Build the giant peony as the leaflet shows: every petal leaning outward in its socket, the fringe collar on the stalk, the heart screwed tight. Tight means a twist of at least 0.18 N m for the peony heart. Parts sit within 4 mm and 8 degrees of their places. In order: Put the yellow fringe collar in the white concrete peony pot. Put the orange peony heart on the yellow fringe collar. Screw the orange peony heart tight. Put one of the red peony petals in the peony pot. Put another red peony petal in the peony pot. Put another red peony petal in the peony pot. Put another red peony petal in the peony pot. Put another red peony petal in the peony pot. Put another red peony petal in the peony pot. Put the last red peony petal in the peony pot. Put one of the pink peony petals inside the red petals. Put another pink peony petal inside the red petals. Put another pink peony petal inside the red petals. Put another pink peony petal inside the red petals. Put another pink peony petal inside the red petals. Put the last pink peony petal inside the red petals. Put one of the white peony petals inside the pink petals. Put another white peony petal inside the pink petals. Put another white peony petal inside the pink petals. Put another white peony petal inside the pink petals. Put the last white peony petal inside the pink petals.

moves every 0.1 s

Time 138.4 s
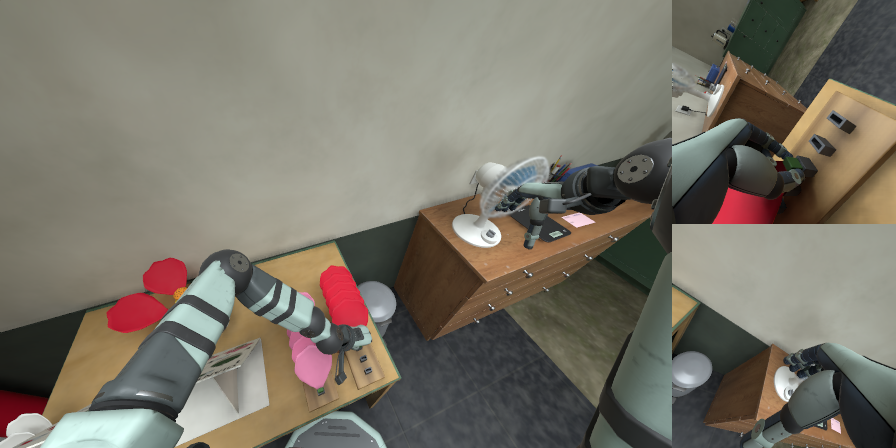C545 R584575326501600500504500600081t513490603i518589604m503590605r489590602e537508260 L514690308495599509406498467004t513471604i513446605m506463562r492466555e445591308

Lt501488495
Lt501486495i502514495m500500497
Lr500500498
L499498499m500500497r500500498
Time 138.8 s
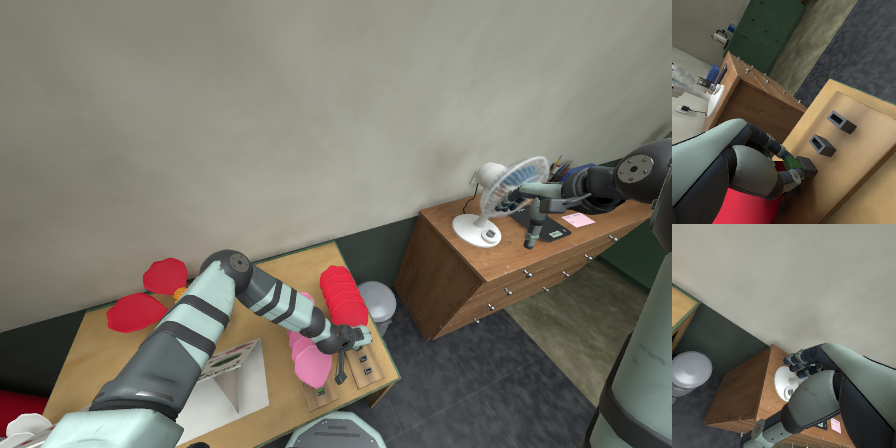C545 R584575326501600500504500600081t513490603i518589604m503590605r489590602e537508260 L514690308495599509406498467003t513470604i513447605m506463558r492466552e445591307

L499491499r500500498
L499483499e494488503
L500477500m500500498r500500498e494485503
L499474500e494480503
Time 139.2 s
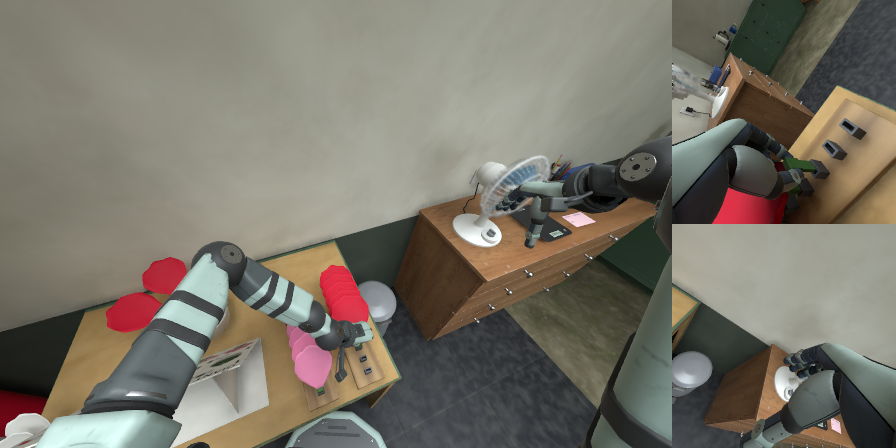C545 R584575326501600500503500600081t513490603i518589604m503590605r489590602e537508260 L514682308495599509406498467003t513470604i513447605m506463555r492466549e444586308

L493468502500498500500e490475502
L485465505500494501500m500500498r500499499e484471502
L472464510501488501500
L460464514501481500500
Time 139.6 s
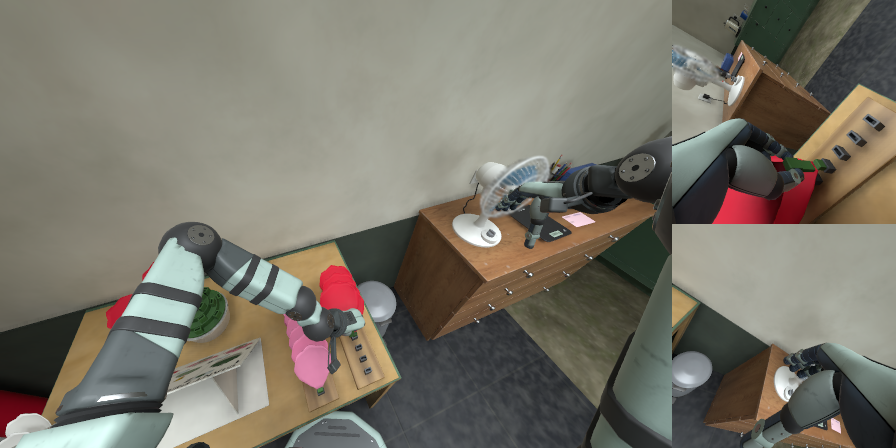C545 R584575326501600500504500600081t513490603i518589604m503590605r489590602e537508260 L505667311493599509411498454003t513470604i513447605m506463553r492465548e436573309

L452465516501476500500m500499499r500499499
L448465517502473501500
L445467517502470502500
L443470515501468502500
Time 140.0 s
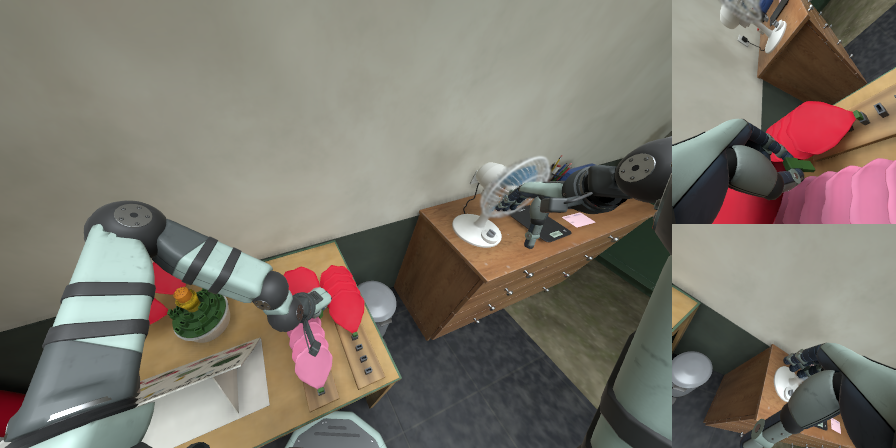C545 R584575326501600500504500600081t513490603i518589604m503590605r489590602e538508260 L485654318489599508434498425003t513470604i513447605m506462553r492464547e423558304

L441474513501467502500e484473486
L439479511501467502500
L436485509501466502500
L434490506500466503500
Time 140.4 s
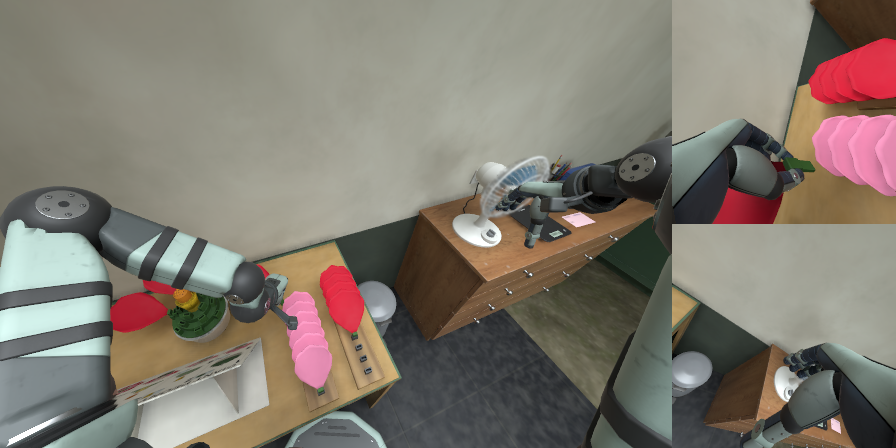C545 R584575326501600500503500600081t513490603i518589604m503590605r489590602e538508260 L454643323484599501486499401003t513470604i513447605m506462552r492464547e415547297

L433495503500467503500
L432500500500467503500e479500488
L432503496500468503500e475505487
L432505493500469502500
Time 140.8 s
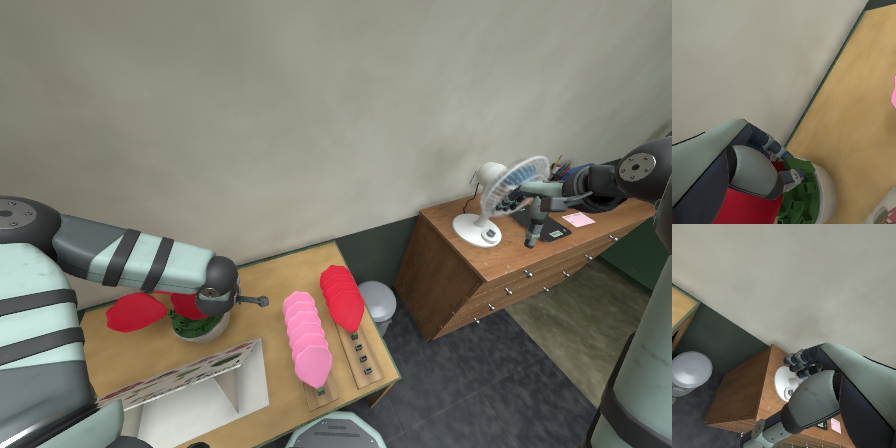C545 R584575326501600500503500600081t513490603i518589604m503590605r489590602e538508260 L425643322483598493535499406003t513470604i513447605m506462552r492464547e405546291

L434506490499468502500e481500486
L435507487499468503500e487499489
L436508485499470503500
L438509484499472502500
